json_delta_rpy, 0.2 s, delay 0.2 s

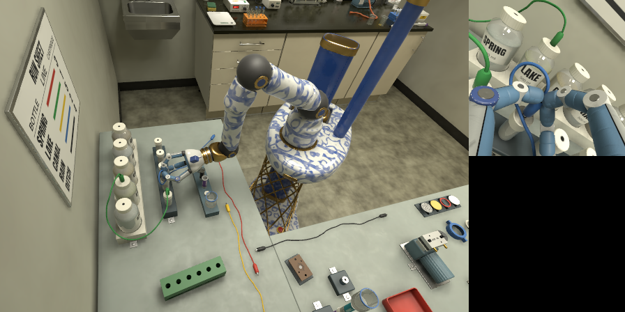R 477 -373 954, 73 -65 -19, -64 -76 12, 2, tips 0 -13 134, 1 2 134, -10 6 132. Base. Camera 920 17 1706, -64 -20 -74, -43 89 13

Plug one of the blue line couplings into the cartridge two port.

{"arm": {"grip": 0.00, "thumb": {"thumb_x": 0.0, "thumb_y": 1.6, "thumb_z": -1.1}, "index": {"index_x": -2.5, "index_y": -1.5, "index_z": -2.7}, "middle": {"middle_x": 2.7, "middle_y": -0.9, "middle_z": -1.7}}}
